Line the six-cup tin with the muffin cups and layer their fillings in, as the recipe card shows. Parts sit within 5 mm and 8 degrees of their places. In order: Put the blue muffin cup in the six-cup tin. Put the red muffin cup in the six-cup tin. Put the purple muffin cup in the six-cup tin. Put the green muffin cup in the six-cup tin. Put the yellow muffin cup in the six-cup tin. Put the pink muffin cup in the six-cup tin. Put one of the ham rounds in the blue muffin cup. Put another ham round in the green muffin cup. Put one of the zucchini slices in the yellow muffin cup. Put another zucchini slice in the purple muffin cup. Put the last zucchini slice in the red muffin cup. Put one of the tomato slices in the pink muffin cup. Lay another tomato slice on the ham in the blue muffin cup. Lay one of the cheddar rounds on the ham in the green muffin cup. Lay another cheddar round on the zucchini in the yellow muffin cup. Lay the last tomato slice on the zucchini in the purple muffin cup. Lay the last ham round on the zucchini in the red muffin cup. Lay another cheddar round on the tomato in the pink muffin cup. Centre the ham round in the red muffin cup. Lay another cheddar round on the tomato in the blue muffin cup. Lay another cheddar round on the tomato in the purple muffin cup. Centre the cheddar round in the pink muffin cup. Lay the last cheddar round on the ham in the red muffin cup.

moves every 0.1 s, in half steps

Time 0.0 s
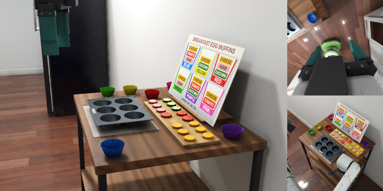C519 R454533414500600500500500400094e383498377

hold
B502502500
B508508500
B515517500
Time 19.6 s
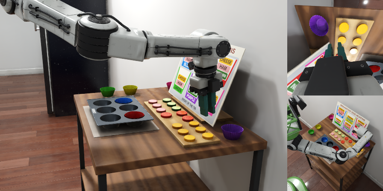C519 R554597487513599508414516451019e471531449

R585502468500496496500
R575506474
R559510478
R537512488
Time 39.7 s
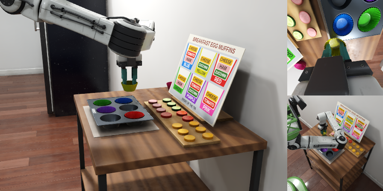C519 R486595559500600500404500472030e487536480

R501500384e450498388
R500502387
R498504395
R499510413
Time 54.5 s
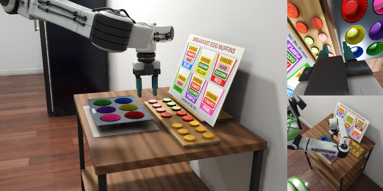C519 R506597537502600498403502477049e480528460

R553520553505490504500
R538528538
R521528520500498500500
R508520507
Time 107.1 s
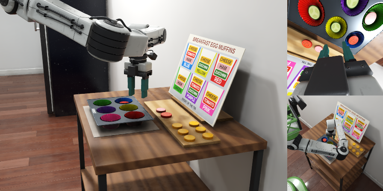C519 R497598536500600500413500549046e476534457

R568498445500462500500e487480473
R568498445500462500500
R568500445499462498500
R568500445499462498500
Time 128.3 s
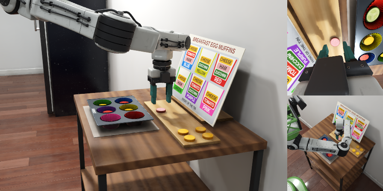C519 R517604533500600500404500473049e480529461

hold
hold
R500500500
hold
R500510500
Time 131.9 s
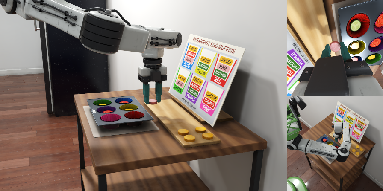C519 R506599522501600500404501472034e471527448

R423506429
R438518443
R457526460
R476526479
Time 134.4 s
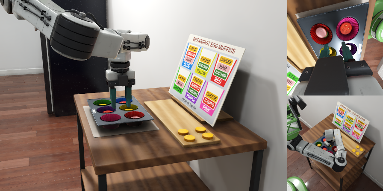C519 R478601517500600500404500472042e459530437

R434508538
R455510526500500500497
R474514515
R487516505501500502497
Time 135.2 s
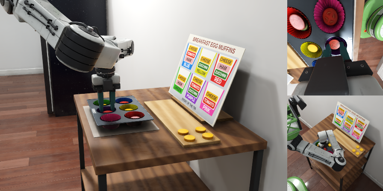C519 R466608523500600500404500472030e460537441

R502510499
R500506500498500501497
hold
R498500501500500500497
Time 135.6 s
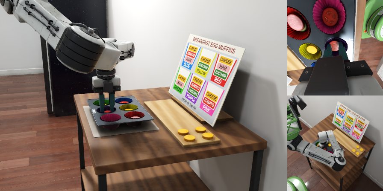C519 R467609523500600499404500472024e460537442

R496500500
R494500501500500500497
R494498501
R494498501500500500497
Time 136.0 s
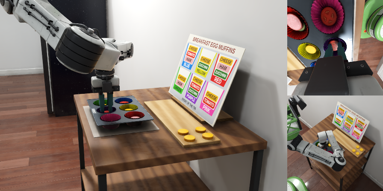C519 R466609523500600500404500472018e460538442

hold
R500498500500500500497
R500496500
R500488500500500500497
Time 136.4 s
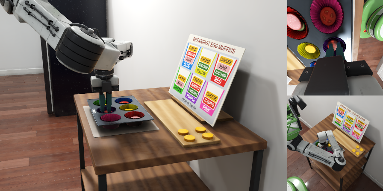C519 R465609523500600500404500473012e460537442

R500482500
R500478500500500500497e499496498
R500482500
R500488500500500500497
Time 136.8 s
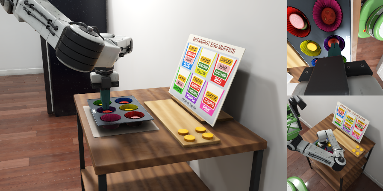C519 R465605523500600500404500473001e460536441

R500494500
hold
hold
R503488498500500500540
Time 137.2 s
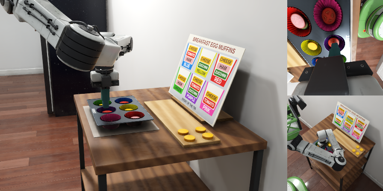C519 R465604523500600500404500473000e461536441

R513476490500500500540
R535472473500500500540
R559474455500500500540
R577482440500500500536
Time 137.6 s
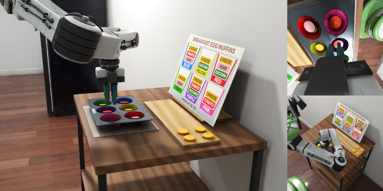C519 R470600519500600500404500472015e459529437

R587492434e471468468
R590498432e471482473
R590500432
R589500431
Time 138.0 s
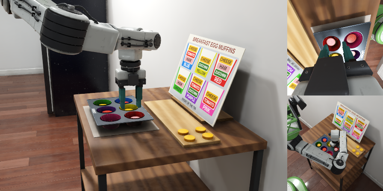C519 R491598504500600500404499472046e454524432

R589500431
R589498431
R590500432
R590500432
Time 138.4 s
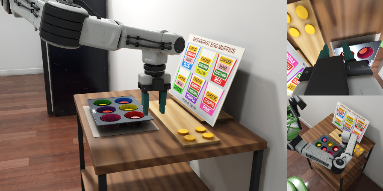C519 R510598489499600500404499472046e454521432

R589500433
R585502435
R578506439
R564514450
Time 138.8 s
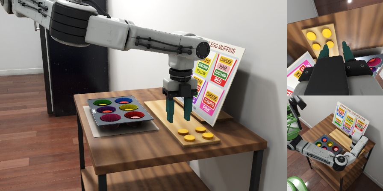C519 R527599477499600500404499472046e459521435

R548522463
R528524480
R511520491
R503512498
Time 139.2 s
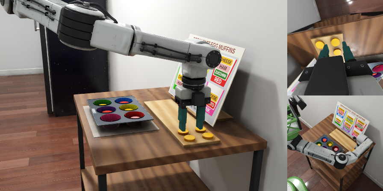C519 R535603470499600500404499472046e462524438

hold
hold
hold
hold
R497508502
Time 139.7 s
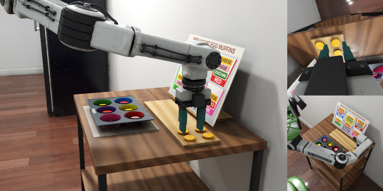C519 R536604470500600500404500472046e463524439

R495518503
R495528503e495524503
R497530502
R498522501
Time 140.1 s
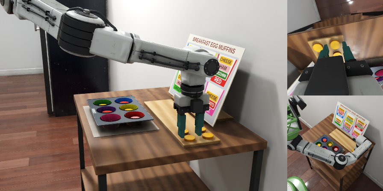C519 R535609470500600500404500472046e462528439

R500512500
R500506500
hold
hold
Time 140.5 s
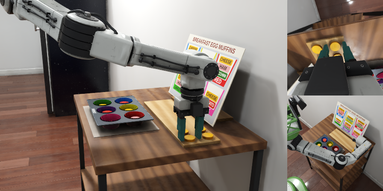C519 R535611470500600500404500472046e462529440

R500498500500500500485
hold
hold
hold
hold
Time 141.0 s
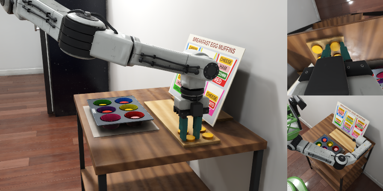C519 R535611470500600500404500472033e462529440

hold
R500492500
R500480500
R489462504
R468448516
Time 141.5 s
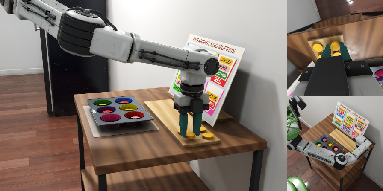C519 R534607471500600500404500472033e461526438

R443450530
R420466541
R403482548
R397494554
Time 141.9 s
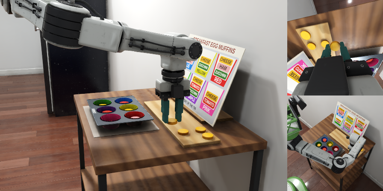C519 R519599479500600499404500472033e454521432

R395500555
R395500555e464510481
R397500554
R397500554
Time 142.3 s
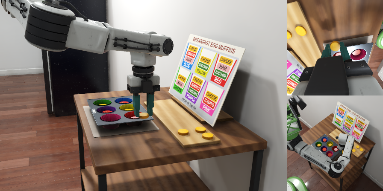C519 R497599490500600499404500472033e446522427

R399502553
R402506551
R416512543
R436522534e493532504
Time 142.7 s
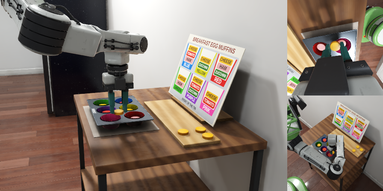C519 R477600500500600500404500472033e444525427

R459526521
R481524511
R495516503
R500508500
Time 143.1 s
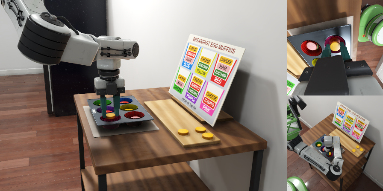C519 R471605503500600500404500472033e443529428

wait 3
R500500500500500500513
hold
hold
R500498500
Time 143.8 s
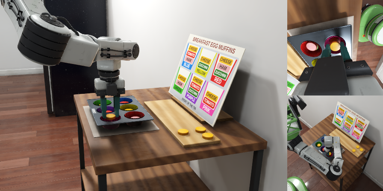C519 R471606503500600500404500472033e443530428

hold
hold
hold
hold
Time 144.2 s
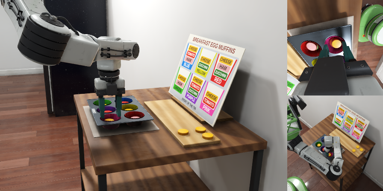C519 R471606503500600500404500472046e443529428

R500494500500500500460
R503486501500500500460
R519480505500500500460
R544478512
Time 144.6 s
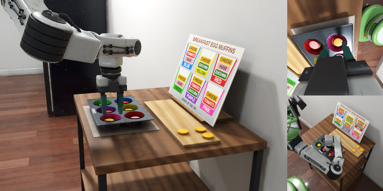C519 R473603504500600500404500472044e444528428

R562484516500500500460
R572492517502500499465
R569502516
R556510514e532512523
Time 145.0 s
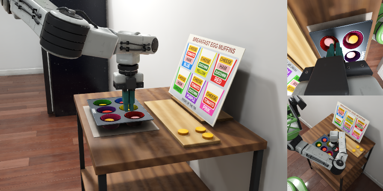C519 R488602507500600500404500472004e454527433

R538514511e522514518
R521514504e511510512
R508514502e503508505
R500518500e497512502
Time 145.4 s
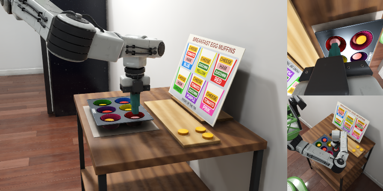C519 R492605508500600500404500472000e457529436

R500520500
R500518500
R500516500
R500512500
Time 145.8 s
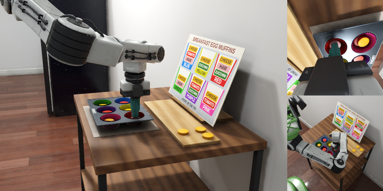C519 R492609508500600500404500473000e456532436

R500506500
hold
R498500501
R496500505
R494500506
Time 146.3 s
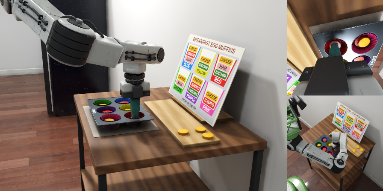C519 R492609509500600500404500472000e456532436

R494500506
R496500505
hold
R501498502
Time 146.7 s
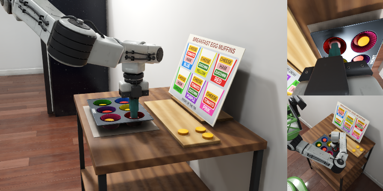C519 R491609510500600500404500472000e457532437

R500494500
R500488500
R500480500
R500478500
